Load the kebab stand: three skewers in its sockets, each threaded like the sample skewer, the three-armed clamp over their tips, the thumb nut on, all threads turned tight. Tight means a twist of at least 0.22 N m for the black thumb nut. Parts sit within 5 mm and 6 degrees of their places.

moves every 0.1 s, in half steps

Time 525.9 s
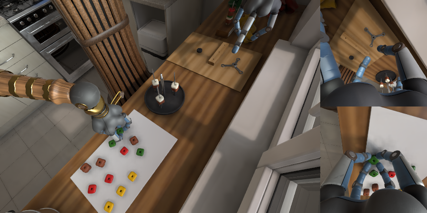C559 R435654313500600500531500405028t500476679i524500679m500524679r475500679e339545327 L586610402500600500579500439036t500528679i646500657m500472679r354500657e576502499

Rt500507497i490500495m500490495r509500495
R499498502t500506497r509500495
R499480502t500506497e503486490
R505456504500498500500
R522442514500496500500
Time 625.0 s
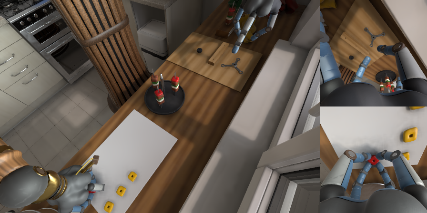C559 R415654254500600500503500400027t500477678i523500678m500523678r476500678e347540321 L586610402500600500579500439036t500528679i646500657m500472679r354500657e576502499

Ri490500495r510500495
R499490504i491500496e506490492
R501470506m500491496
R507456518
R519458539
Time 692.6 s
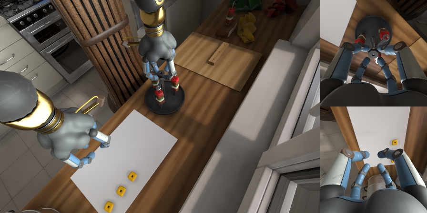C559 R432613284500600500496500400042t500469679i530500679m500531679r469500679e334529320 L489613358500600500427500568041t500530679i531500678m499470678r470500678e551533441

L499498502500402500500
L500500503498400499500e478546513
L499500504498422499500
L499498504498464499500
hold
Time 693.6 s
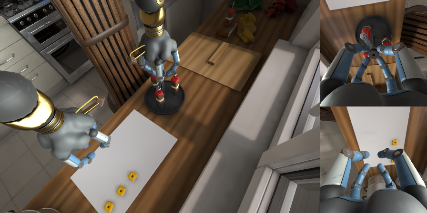C559 R432613284500600500496500400042t500469679i530500679m500531679r469500679e334529320 L489613358500600500400500501033t500526679i527500679m500473679r474500679e547543444

L500498503500506500500t500493496i489500494m500511494r511500494
L500500503500508500500t500487492i481500489m500518489r518500489
L500498503498514499500t500484492i477500487m500521488r521500488
L500496503498538499500i479500488e510476490
L500496503500572500500r520499489
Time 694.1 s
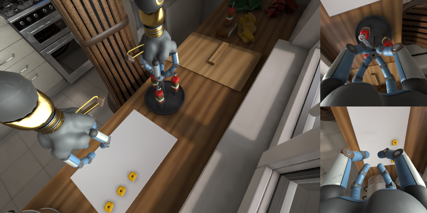C559 R432613284500600500496500400042t500469679i530500679m500531679r469500679e334529320 L489613358501600500402501518025t500524677i523500677m499478676r478501676e548541444

L500496503500594500500e520452480
L500496503500600500500i480501488
L500496503502600501500e515450479
L502496504502600501500
L502496504500600500500e510454483
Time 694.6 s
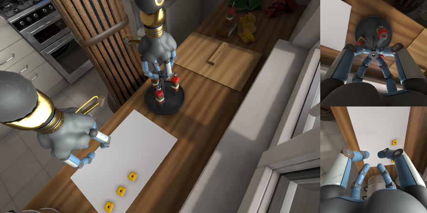C559 R432613284500600500496500400042t500469679i530500679m500531679r469500679e334529320 L489613358500600500457500590025t500523677i523500677m500478676r478500676e553528439

L501496506500598500500
L501496506500594500500e506460482
L502496504500576500500i479503488m502520488
L502496504500560500500
L502496504500552500500e501478488
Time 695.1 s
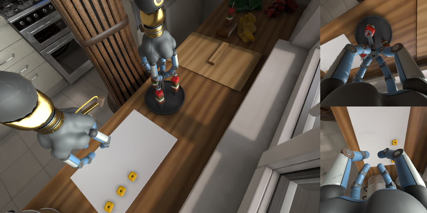C559 R432613284500600500496500400042t500469679i530500679m500531679r469500679e334529320 L488613357500600500534500594025t500523677i523498677m498478676r478501677e555519435

L502496504500550500500
L502496504500550500500i480506489m505521488r520497488
L504496505500552500500
L504498505500552500500i481508489m507520488r520495488e498476486
L502498504500548500500
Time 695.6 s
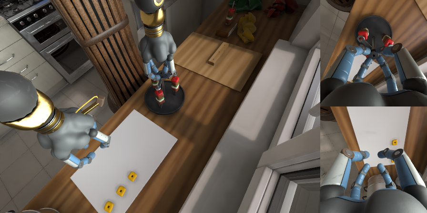C559 R432613284500600500496500400042t500469679i530500679m500531679r469500679e334529320 L488613358500600500573500568025t500523677i522496677m495478676r478503677e555513433

L503496502500536500500i481511489m509521488r520492488
L503496502500524500500
L502498504500520500500i481513489m511521488r520491489
L502498504500520500500i480515488m512521487r519490489
L502496504500520500500t499486492i480517488r519488489
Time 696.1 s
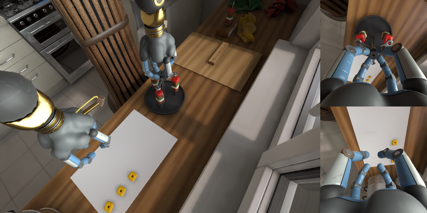C559 R432613284500600500497500400042t500469679i530500679m500531679r469500679e334529320 L489613357500600500587500549025t500523677i523494677m495478676r479505676e555511432

L501496506501520498500t499486492i479518488m513521488r517487490
L500496507501520498500t499486492i479520487m514520488r517485490
L501496506500520500500
L501498506498520499500t499486492i478520487m515520488r516483490
L499498504500496500500
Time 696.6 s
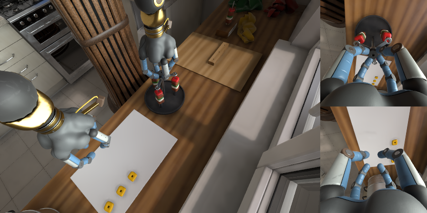C559 R432613284500600500497500400042t500469679i530500679m500531679r469500679e334529320 L489613357500600500594500534025t500523677i524493677m495479676r480505676e555509431

Lt499486492m516520487r516482490
hold
hold
L502498507t499484491i477518486m515518489r510498495
L502498507498504499500t499483491r507504497
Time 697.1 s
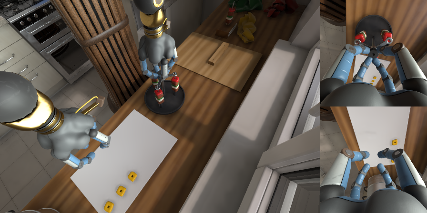C559 R432613284500600500496500400042t500469679i530500679m500531679r469500679e334529320 L488613357500600501592500539025t500525678i525496678m498480675r483489674e555510431

L502498507500512500500t499483491m515517490r507505497
L502500507500518500500
L505500506500520500500t499483490m515515490r508505496
L505500506500520500500
L505500506500522500500t499482490i476517485r507505496e499490494
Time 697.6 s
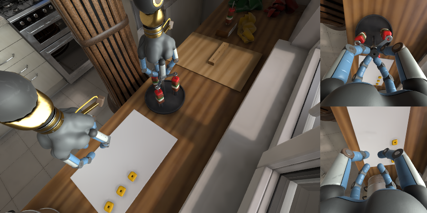C559 R432613284500600500496500400042t500469679i530500679m500531679r469500679e334529320 L488613358500600501596500526025t500527678i524497677m508482674r482493675e555509431

L505500504500520500500m501511494r509505496
L506500502i478517486m496510495r511505495
L504500501500504500500
Lm495509495r512505494
hold
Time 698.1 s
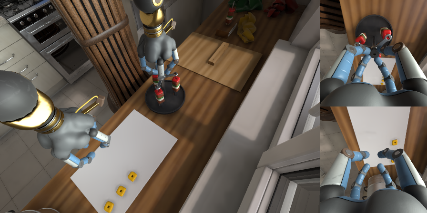C559 R432613284500600500497500400042t500469679i530500679m500531679r469500679e334529320 L488613358500600500598500518025t500527678i523496677m509483674r480495676e555508430

L506500502500502500500t500480489m494508496r512506494
L506500502500510500500
L506500499500520500500i479516486m493508496r513507494
L506500499500524500500
L506500499500524500500m493507497r514506493
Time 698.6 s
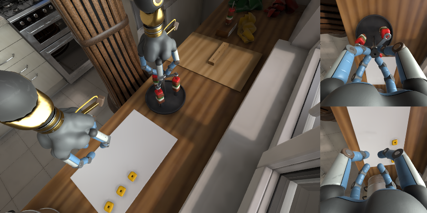C559 R432613284500600500496500400042t500469679i530500679m500531679r469500679e334529320 L488613358500600500600500507025t500528679i521495676m506483674r479498676e555507430

L503500500500524500500
L503500500500524500500i481517488m493507497
L503500500500516500500
hold
Lt501478488i481513488r518505491
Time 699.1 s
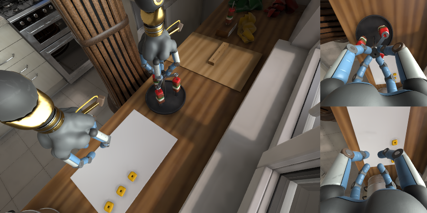C559 R432613284500600500497500400042t500469679i530500679m500531679r469500679e334529320 L488613358500600500600500492026t500527678i521501676m501482675r476499677e555506430

hold
Lt501479488i482510489
L501502498500506500500e494494491
L501502498500512500500e496492492
L502502497498516499500m496508496r519506491
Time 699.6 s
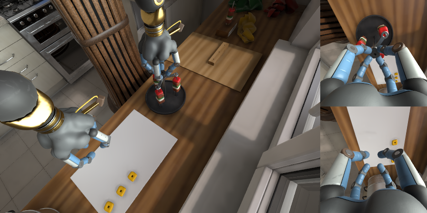C559 R432613284500600500496500400042t500469679i530500679m500531679r469500679e334529320 L488613358500600501599500487026t500527678i522500676m501481675r476500677e555505429

L500502497498516499500
L500502497500516500500
L500502497500516500500
L500502497500512500500
hold
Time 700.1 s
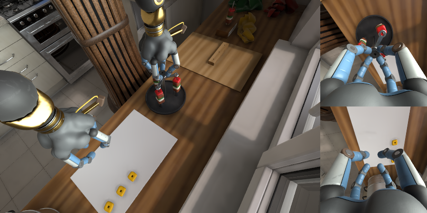C559 R432613284500600500497500400042t500469679i530500679m500531679r469500679e334529320 L489613358500600500597500475027t500527678i521500676m498481676r476502677e555504429

hold
hold
Lt500480489i484504491m500507496r518504491
L500500497t500491495i493504496m500503498r508502496
L500502497t500501500i500501500m500501500r500500501
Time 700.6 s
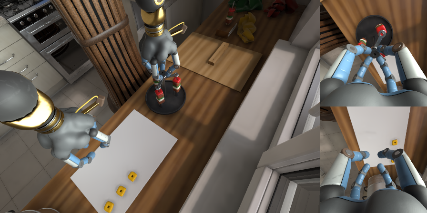C559 R432613284500600500496500400042t500469679i530500679m500531679r469500679e334529320 L489612358500600501597500474027t500527678i522499677m499480676r476501677e555504429

Li501501500m500499500r499500500
Lt500502500i501501500r498500500
L500500500t500502500i501502500m500498500r497500500
L499498502t500503500i502502499m500496500r496500500
L499494502t500509500i512502500m500486502r489499501
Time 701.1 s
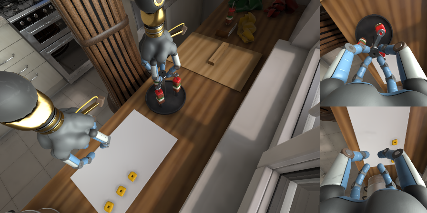C559 R432613284500600500496500400042t500469679i530500679m500531679r469500679e334529320 L489613357500600501596500474034t500531679i527499678m499477676r473502678e555504429

L500476503t500514500i520502500m501480502r484499501
L501456506t500511500i519501501m501482502r486499501
L500446510i510500501
L500446517i502500501r496499500e508466503
L502456541
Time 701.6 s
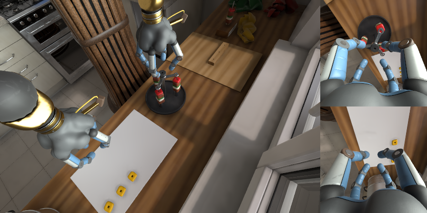C559 R432613284500600500496500400042t500469679i530500679m500531679r469500679e334529320 L489602359500600500596500474068t500545679i546500678m500457678r457500679e557497430

L504466565500500500500m500499500
L507472585
L509470593
L508470595e530476554
L505472591e528474553
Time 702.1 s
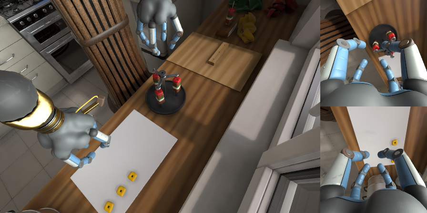C559 R432613284500600500496500400042t500469679i530500679m500531679r469500679e334529320 L490593381500600499596500474069t500545679i545500679m500456678r456500679e566491445

L505476578e523478547
L504480565
L505484548
L502492534
L501496518
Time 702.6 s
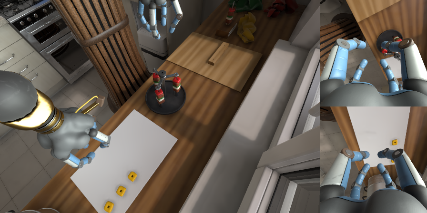C559 R432613284500600500496500400042t500469679i530500679m500531679r469500679e334529320 L491588396500600500596500474069t500545679i545500679m500456678r456500679e571486456

hold
hold
hold
hold
L499498504498500499500
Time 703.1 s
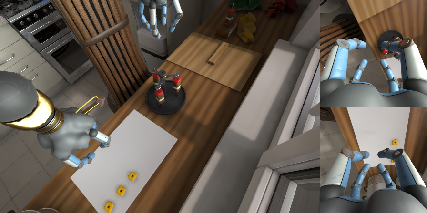C559 R432613284500600500496500400042t500469679i530500679m500531679r469500679e334529320 L491588397500600500596500474069t500545679i545500679m500456678r456500679e571486456

hold
L500500503
hold
hold
hold
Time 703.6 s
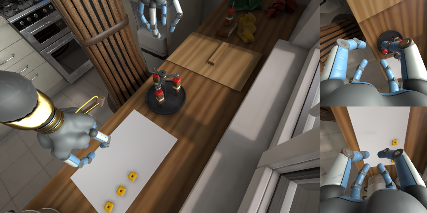C559 R432613284500600500496500400042t500469679i530500679m500531679r469500679e334529320 L491588397501600500596499474069t500545679i545500679m500456678r456500679e571486456

hold
hold
hold
hold
hold
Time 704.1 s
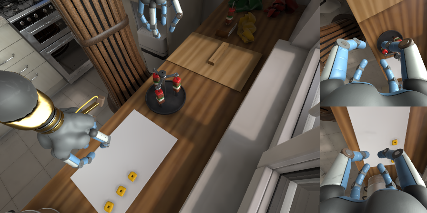C559 R432613284500600500496500400042t500469679i530500679m500531679r469500679e334529320 L491588397501600500596499474069t500545679i545500679m500456678r456500679e571486456

done
